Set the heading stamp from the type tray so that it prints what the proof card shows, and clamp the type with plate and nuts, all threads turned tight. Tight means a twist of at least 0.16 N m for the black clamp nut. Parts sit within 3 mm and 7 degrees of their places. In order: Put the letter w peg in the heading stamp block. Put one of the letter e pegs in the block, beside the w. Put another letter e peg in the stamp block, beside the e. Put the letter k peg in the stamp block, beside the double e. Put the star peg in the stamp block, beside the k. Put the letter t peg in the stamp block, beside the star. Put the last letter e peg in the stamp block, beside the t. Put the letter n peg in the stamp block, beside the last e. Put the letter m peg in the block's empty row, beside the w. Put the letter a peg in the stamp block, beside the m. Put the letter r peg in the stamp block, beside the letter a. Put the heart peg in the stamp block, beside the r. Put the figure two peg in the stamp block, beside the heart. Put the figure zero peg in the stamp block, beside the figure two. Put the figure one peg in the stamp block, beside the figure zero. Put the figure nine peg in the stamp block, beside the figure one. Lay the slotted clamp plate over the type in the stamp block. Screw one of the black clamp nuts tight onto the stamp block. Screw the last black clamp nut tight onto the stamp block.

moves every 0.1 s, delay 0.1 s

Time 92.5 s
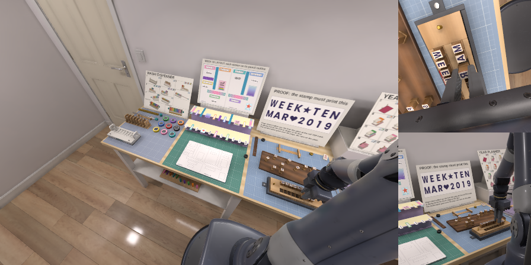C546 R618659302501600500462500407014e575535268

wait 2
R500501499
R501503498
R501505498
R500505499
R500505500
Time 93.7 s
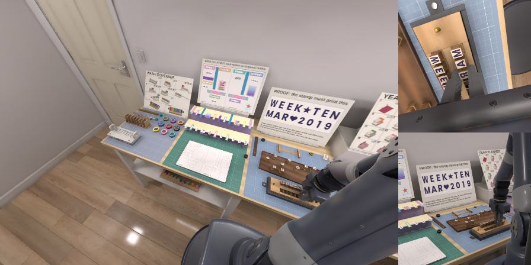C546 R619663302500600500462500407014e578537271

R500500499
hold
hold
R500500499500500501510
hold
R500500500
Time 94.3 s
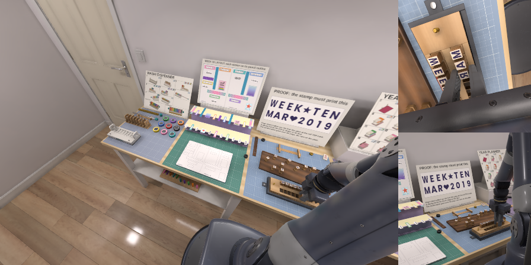C546 R619664302500600500462500407022e579537271

hold
R500498500
R500492499
R500487500
R501485504500503499500
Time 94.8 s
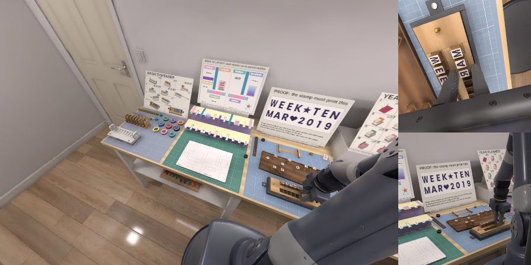C546 R619662302500600500462500407024e578537270

R504487510500508500500
R509492521500517500500
R514498534500526500500
R518500545500535501500
R521500552500541501500
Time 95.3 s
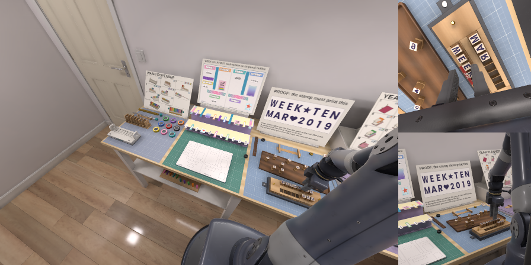C546 R627657318500600500435500424024e581536278

R522500553500542500500
R520501546501537500500
R515504536501530500500
R510508523501520500500
R505510513501510500500
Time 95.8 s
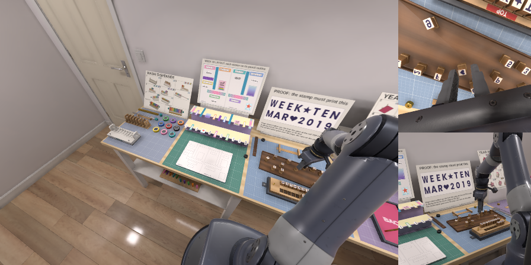C546 R634659338500600500402500480024e586549288

R502509504500504500500
R500505500
hold
hold
R500499499
hold
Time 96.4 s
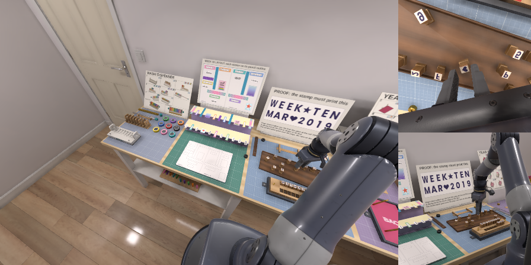C546 R635663340500600500401500486024e588553291

hold
hold
R500499499
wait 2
R500502498
R500505497
R500510498
R500512499
R499511499
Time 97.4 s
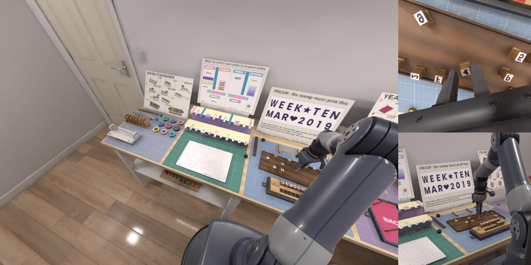C546 R635665339500600500401500486024e589553291

R499507499501499499476
hold
R500500499500500500500
hold
R500499499
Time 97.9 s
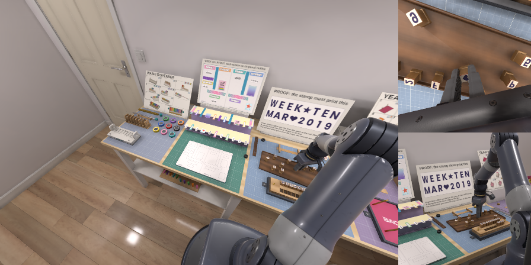C546 R635669339500600500401500485014e590555292

R500492499
R499484499
R499474499500501500500
R498468498500503500500
R496475493500511500500
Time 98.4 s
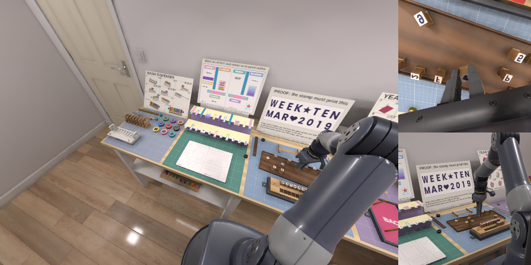C546 R635662339500600500401500486014e588552290

R493486487500520500500
R489494479500533501500
R485498474500543501500
R483500470500549500500
R483499469500551500500
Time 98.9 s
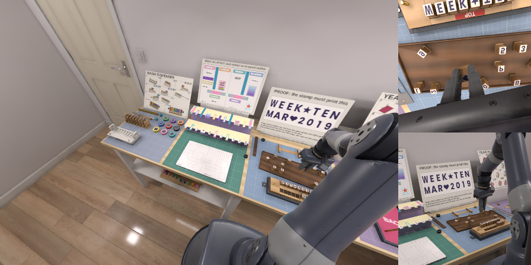C546 R630655331500600500406500534014e583544283

R483499469500551501500
R482500468500553501500
R482500469500552500500
R482499469500551500500
R485499473500545501500
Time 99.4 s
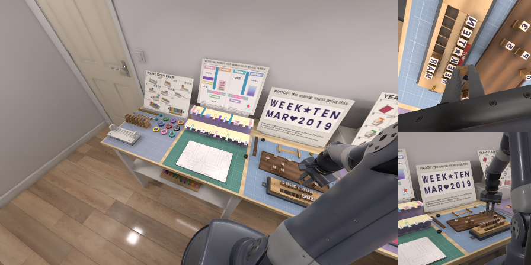C546 R620655314500600500476500597014e575537273

R488500478500538501500
R491503485500526500500
R495506491500514500500
R498509496499507500500
R500509499
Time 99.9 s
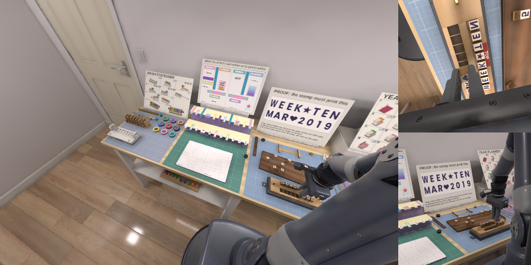C546 R618655308500600500536499593014e575533272

R500506500500500500500
hold
hold
hold
R500501499
R500503499
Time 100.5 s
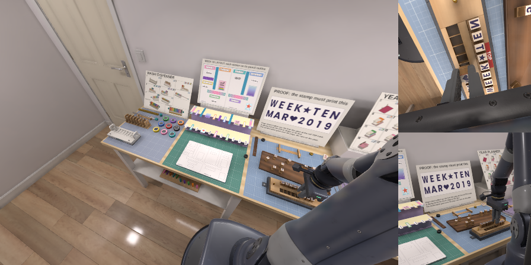C546 R614659304500600500538500593014e573535269

R500505499500499500500
R500505500
R500505500
R500506499
R500506499
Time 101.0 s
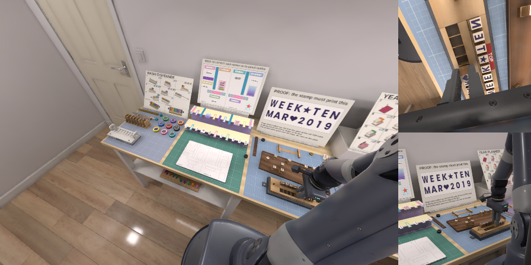C546 R614661303500600500537500593014e575535270

R500505500
R500504500
R500503500
hold
hold
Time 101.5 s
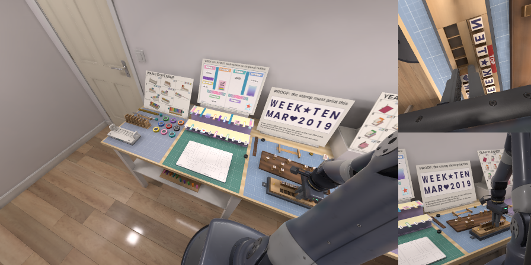C546 R614664303500600500537500593014e576537271

R500500499500500500510
hold
hold
hold
R500498500
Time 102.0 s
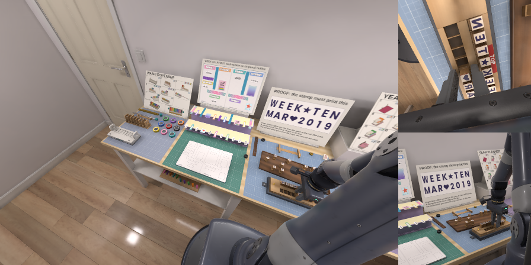C546 R614664303500600500537500593024e576537271

R500493500
R500488500
R502485502501497500500
R507486506500492500500
R517492514500482500500
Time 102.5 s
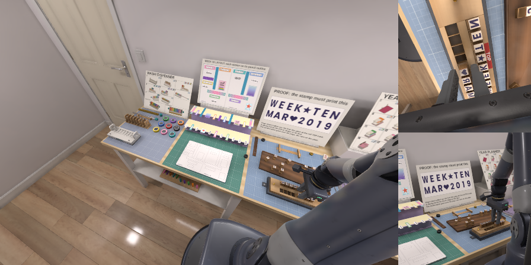C546 R615659304500600500533500594024e574535269

R527498522500472500500
R537500530500461500500
R543500535500454500500
R546500538500451500500
R546499538500451499500
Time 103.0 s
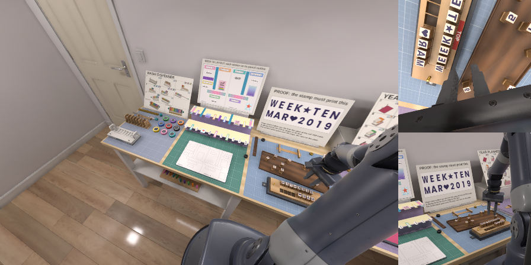C546 R634658319499600500468500595024e583542277

R544499536500452499500
R540500533500456499500
R531504526501466499500
R522508518501476499500
R511510508501488499500
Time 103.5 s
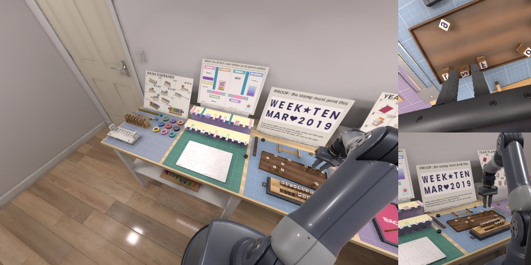C546 R654659336500600500411500545024e597557288

R503509502500496500500
R500505500500499500500
hold
hold
hold
R499502500
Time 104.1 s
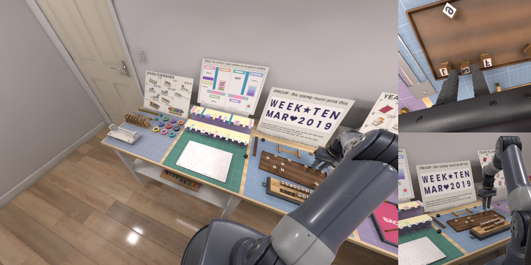C546 R656663338500600500408500538024e600562291

R499505500
R500510500
R500512499
R500511499
R499507499500500500476
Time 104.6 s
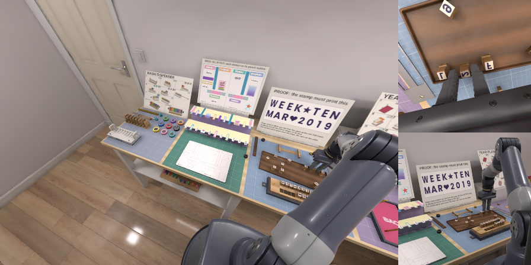C546 R656667338500600500408500539024e601564292

hold
hold
hold
R500498500
R500493500
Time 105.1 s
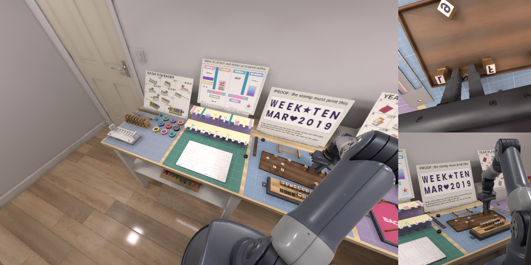C546 R656669338500600500408500539014e601564292

R499485499
R499474498
R497468497501502500500
R489474492501510500500
R480485486500519500500
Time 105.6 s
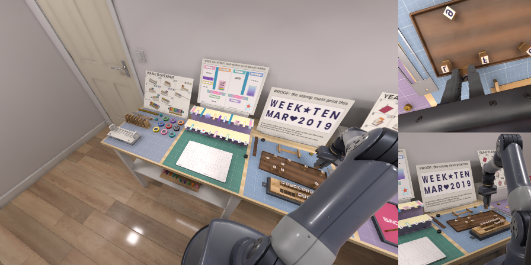C546 R655657337500600501409500542014e598560290

R469493478499529500500
R459498471500538500500
R453499466500544501500
R450499463500549501500
R449500463500550501500
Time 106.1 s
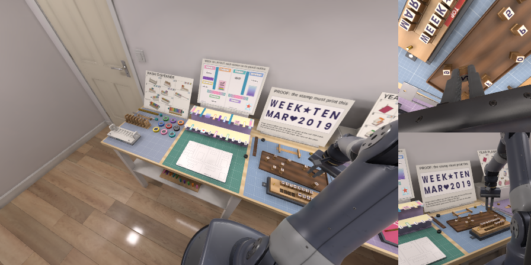C546 R635655323500600500455500589014e586545281

R451500465500547501500
R456500468500542501500
R465500475500534501500
R476503483500524501500
R487506490500514500500
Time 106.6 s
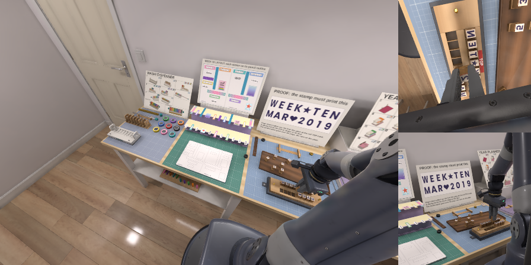C546 R612655307500600501530499595014e571534269

R495508495
R498509498
R500506500
R500502500500500500500
R500500500
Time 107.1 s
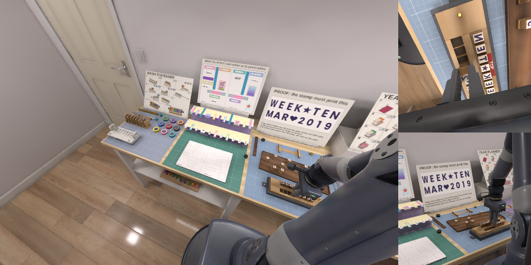C546 R610659305500600500537499593014e571534269

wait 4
R500500500
hold
hold
hold
R501501499
R502503499
R502504499
